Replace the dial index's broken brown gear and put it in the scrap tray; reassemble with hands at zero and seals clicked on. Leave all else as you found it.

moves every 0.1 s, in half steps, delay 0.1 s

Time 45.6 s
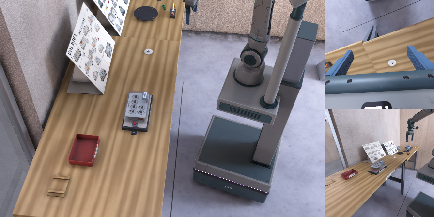C548 R544802683499600500464500407110e619728639

hold
E491502
E468506
E434513
E400519
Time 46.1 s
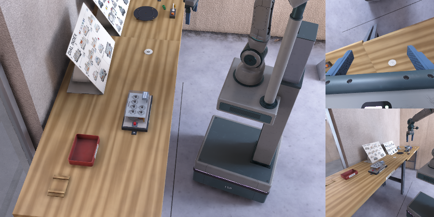C548 R544802683499600500464500407110e619728639

E374525
E360527
E362527
E378524
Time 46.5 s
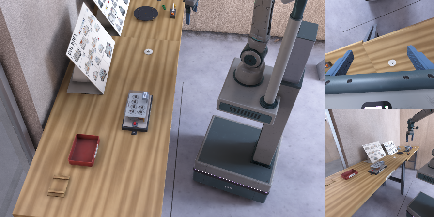C548 R544802683499600500464500407110e619728639

E408518
E444511
hold
hold
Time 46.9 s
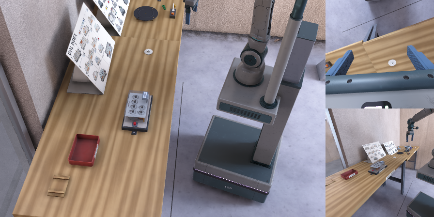C548 R544802683499600500464500407110e619728639

hold
hold
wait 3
B500500504
B500500510
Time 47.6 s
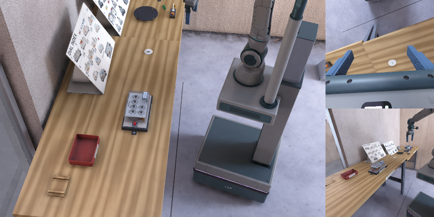C548 R544802683499600500464500407110e619728639

B500500518
B500500526
B500500532
B500500538
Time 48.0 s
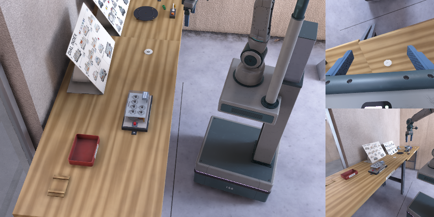C548 R540802677499600500470500405110e618728638

R499500499 B500500544
B500500550
B500500556
B500500561
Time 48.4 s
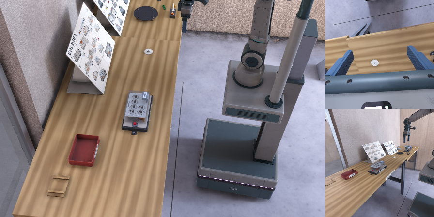C548 R535802663499600500484500401110e617728636

B500500566
B500500571
R502500499 B500500575
B500500579
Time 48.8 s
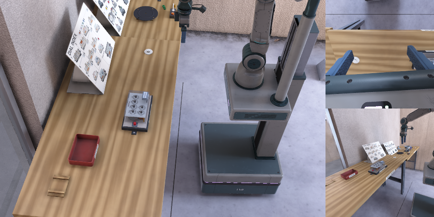C548 R531802642499600500504500400110e617728632

B500500581
B500500584
B500500586
R499500498 B500500589
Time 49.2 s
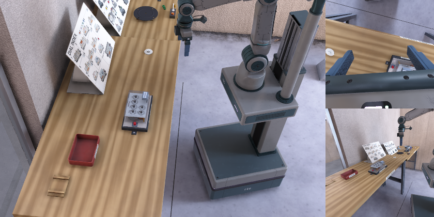C548 R532802616499600500528500404110e618728627

B500500590
B500500590
B500500589
B500500588
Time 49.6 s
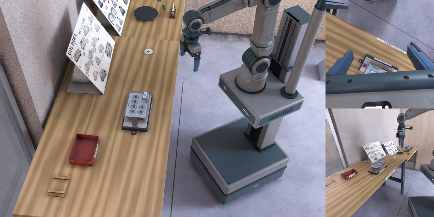C548 R540802586499600500554500416110e619728622

B500500587
B500500586
B500500583
B500500580
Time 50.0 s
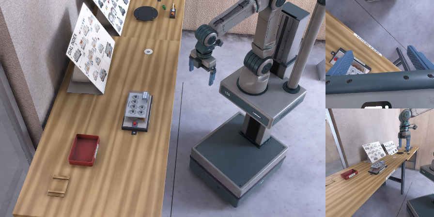C548 R554802564499600500573500431110e622728618

B500500576
R499500502 B500500573
B500500568
B500500563
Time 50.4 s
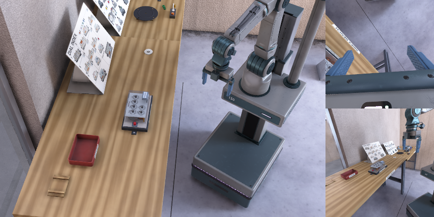C548 R568802551499600499584500446110e625728616

B500500557
B500500552
B500500546
B500500540
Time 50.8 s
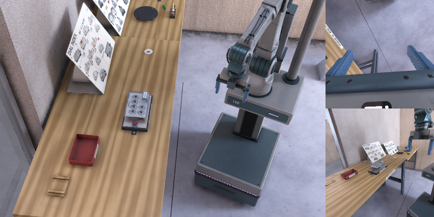C548 R581802541500600499591500460110e628728614

B500500533
R497500500 B500500527
B500500520
B500500513
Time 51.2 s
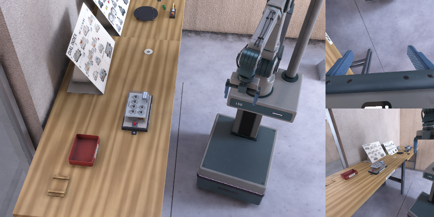C548 R589802536500600499595500468110e629728613

hold
B504500501
B512500499
R499500499 B523500500
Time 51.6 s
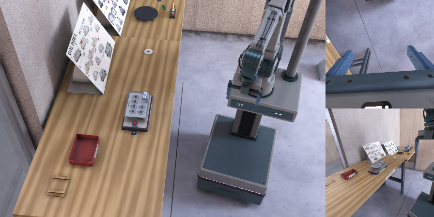C548 R589802535500600499595500468110e629728611

B534500500
B543500500
B551500500
B558500500
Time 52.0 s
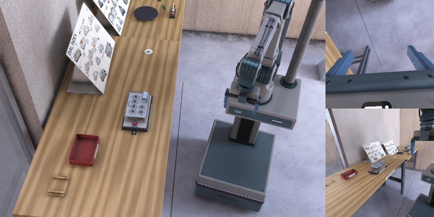C548 R583802516500600499595500468110e623728596

B564500500
B568500500
B570500500
B571500500
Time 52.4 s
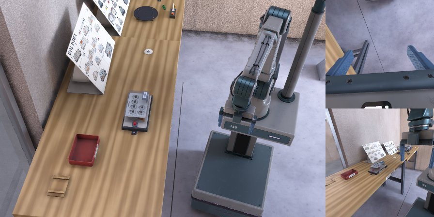C548 R575802492500600499595500468110e615728569

B570500500
B567500500
B562500500
B556500500
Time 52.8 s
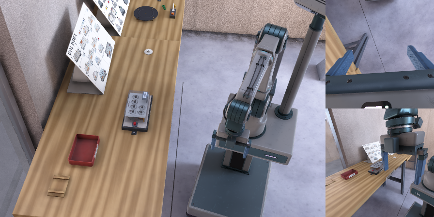C548 R565802462500600499595500468110e605728542

B549500500
B541500501
B531500501
B521500500
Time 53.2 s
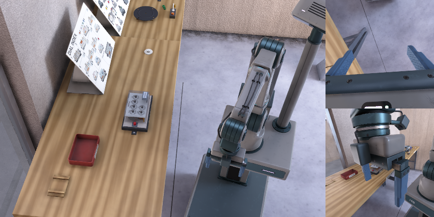C548 R560802448500600499595500469110e600728525

B510500500
B503500497
B501500491
B502500482
